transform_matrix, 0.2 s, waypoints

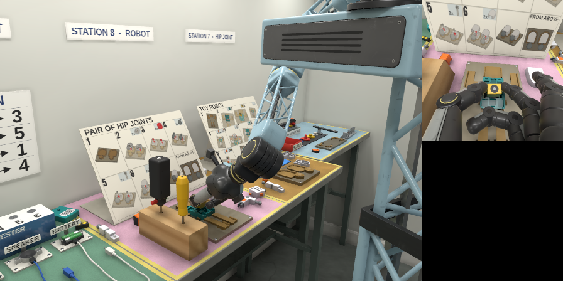R 487 213 62, 71 27 -65, 39 -92 5, 26, tips 0 -22 175, 30 90 178, 0 27 181, -30 -25 119. Camera -384 599 510, 87 -42 -27, -43 -90 1
matrix: 0.582 0.395 0.711 0.487 0.288 -0.918 0.273 0.213 0.760 0.046 -0.648 0.062; gripper: 0.026; thumb: 0.000 -0.022 0.175; index: 0.030 0.090 0.178; middle: 0.000 0.027 0.181; ring: -0.030 -0.025 0.119

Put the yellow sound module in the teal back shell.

matrix: 0.589 0.379 0.714 0.487 0.285 -0.924 0.255 0.213 0.756 0.053 -0.652 0.060; gripper: 0.011; thumb: 0.000 -0.020 0.175; middle: 0.000 0.021 0.180
